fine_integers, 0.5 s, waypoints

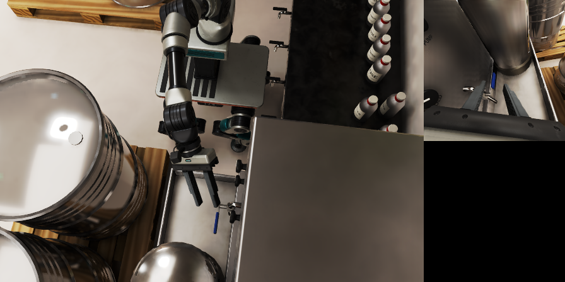R 120 -781 1205, 34 -68 -65, -88 2 -48, 51. Camera 208 -975 2332, -9 32 -94, 99 14 -4
12010,-78101,120487,16920,-21061,12241,5094

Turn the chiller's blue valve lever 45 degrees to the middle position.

13256,-79989,118419,16895,-21055,12262,4078
